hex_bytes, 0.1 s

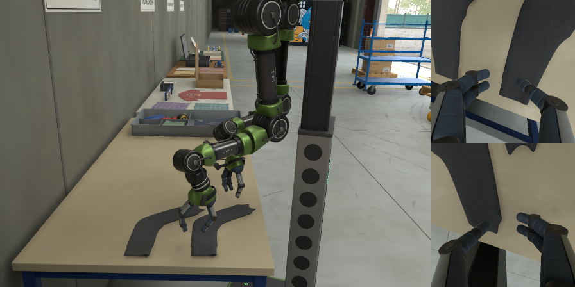R 80 666 1385, 0 100 1, -51 -1 86, 45, tips 0 -32 146, 12 31 147, -12 31 146. L -58 672 1121, -22 98 -1, 96 22 15, 46, tips 0 32 146, 12 -31 146, -12 -31 147. Base. Camera 1556, 1 32 95, 100 -2 0

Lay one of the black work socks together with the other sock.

80878683881B8097DCA2E8008008008008008008008008007CD84A81F79980A84AA31800800800800800800800800800800800800
